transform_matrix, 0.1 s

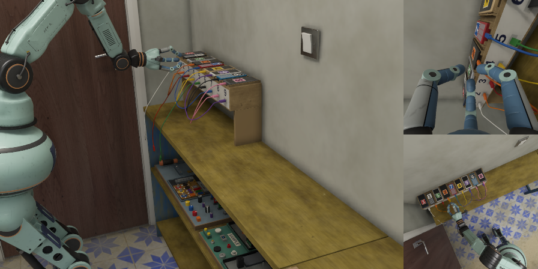R 650 216 1034, 99 0 -14, -13 31 -94, 25, tips 0 -20 147, 18 10 147, -17 10 147. Base. Camera -34 -1595 1460, 37 85 -37, 91 -41 -5
matrix: -0.047 -0.133 0.990 0.650 -0.950 0.312 -0.003 0.216 -0.308 -0.941 -0.141 1.034; gripper: 0.025; thumb: 0.000 -0.020 0.147; index: 0.018 0.010 0.147; middle: -0.017 0.010 0.147
base: 0.000 0.000 0.000

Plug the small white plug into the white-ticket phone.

matrix: -0.068 -0.165 0.984 0.630 -0.936 0.351 -0.006 0.218 -0.344 -0.922 -0.179 1.034; thumb: 0.000 -0.021 0.147; middle: -0.018 0.011 0.147
